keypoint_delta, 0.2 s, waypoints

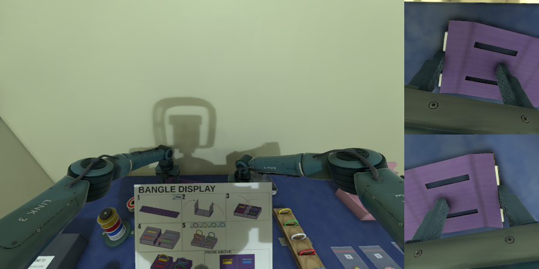R 172 588 410, -1 100 1, 98 1 -21, 69. L -168 588 484, 2 100 0, 98 -2 -19, 71. Base. Camera 603, 0 51 86, 100 0 0

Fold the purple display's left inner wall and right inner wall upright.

R489508501524507494515493497 L514509497477507504486494502 B500500500
